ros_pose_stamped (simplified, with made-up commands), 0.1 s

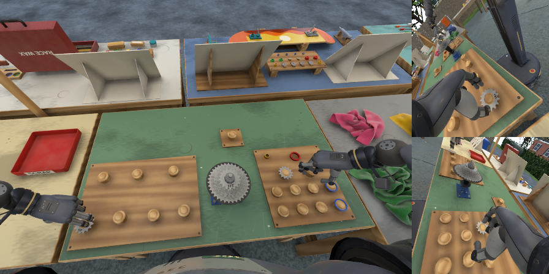R 343 -392 110, -14 13 -98, 52 85 4, 30, tips 16 15 107, 16 78 108, 6 44 74, -10 40 67, -22 39 60. L 276 402 68, 0 -4 -100, 16 99 -4, 51, tips 15 -14 124, 24 -80 126, 7 -80 125, -9 -40 66, -21 -39 59. Base. Head -5 55. Camera 122 -6 719, 57 -5 -82, -8 -100 0
right_pose: {position: {x: 0.3433, y: -0.3925, z: 0.1101}, orientation: {x: -0.270, y: -0.958, z: -0.045, w: 0.087}}
right_gripper: {position: 0.0304}
right_thumb: {thumb_x: 0.0156, thumb_y: 0.0155, thumb_z: 0.1071}
right_index: {index_x: 0.0159, index_y: 0.0781, index_z: 0.1075}
right_middle: {middle_x: 0.0062, middle_y: 0.0435, middle_z: 0.0745}
right_ring: {ring_x: -0.0096, ring_y: 0.0402, ring_z: 0.0665}
right_little: {little_x: -0.0215, little_y: 0.0389, little_z: 0.0599}
left_pose: {position: {x: 0.2764, y: 0.4023, z: 0.0677}, orientation: {x: 0.079, y: 0.997, z: -0.018, w: 0.000}}
left_gripper: {position: 0.0507}
left_thumb: {thumb_x: 0.0154, thumb_y: -0.0141, thumb_z: 0.1239}
left_index: {index_x: 0.0235, index_y: -0.0799, index_z: 0.1256}
left_middle: {middle_x: 0.0066, middle_y: -0.0799, middle_z: 0.1253}
left_ring: {ring_x: -0.0095, ring_y: -0.0401, ring_z: 0.0662}
left_little: {little_x: -0.0211, little_y: -0.0393, little_z: 0.0592}
base: {forward: 0.0000, left: 0.0000, turn_left: 0.000}
head: {pan: -0.079, tilt: 0.960}

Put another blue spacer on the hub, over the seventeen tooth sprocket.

right_pose: {position: {x: 0.3413, y: -0.4392, z: 0.0900}, orientation: {x: -0.295, y: -0.949, z: -0.049, w: 0.100}}
right_gripper: {position: 0.0305}
right_thumb: {thumb_x: 0.0155, thumb_y: 0.0154, thumb_z: 0.1070}
right_index: {index_x: 0.0156, index_y: 0.0788, index_z: 0.1078}
right_middle: {middle_x: 0.0059, middle_y: 0.0436, middle_z: 0.0749}
right_ring: {ring_x: -0.0096, ring_y: 0.0402, ring_z: 0.0666}
right_little: {little_x: -0.0213, little_y: 0.0397, little_z: 0.0593}
left_pose: {position: {x: 0.2766, y: 0.4025, z: 0.0675}, orientation: {x: 0.079, y: 0.997, z: -0.018, w: 0.000}}
left_thumb: {thumb_x: 0.0153, thumb_y: -0.0141, thumb_z: 0.1239}
left_index: {index_x: 0.0235, index_y: -0.0796, index_z: 0.1249}
left_middle: {middle_x: 0.0066, middle_y: -0.0795, middle_z: 0.1247}
left_ring: {ring_x: -0.0095, ring_y: -0.0401, ring_z: 0.0660}
left_little: {little_x: -0.0217, little_y: -0.0391, little_z: 0.0592}
